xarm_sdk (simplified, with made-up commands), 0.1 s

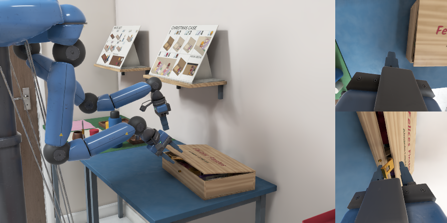R 483 -310 126, 72 -18 -67, 65 -16 74, 46. L 641 -45 168, 22 -10 -97, -41 -91 0, 0. Base. Camera -523 -1534 662, 61 77 -21, 78 -62 -1
right.set_servo_cartesian([482.8, -310.3, 126.5, 131.9, 0.2, 76.3])
right.set_gripper_position(417)
left.set_servo_cartesian([641.2, -45.4, 168.0, 180.0, -14.2, -24.2])
left.set_gripper_position(0)
base.move(0.0, 0.0, 0.0)

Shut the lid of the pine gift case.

right.set_servo_cartesian([480.6, -309.6, 109.6, 131.9, 0.2, 76.3])
right.set_gripper_position(415)
left.set_servo_cartesian([641.2, -45.5, 167.9, 180.0, -14.2, -24.2])
left.set_gripper_position(3)
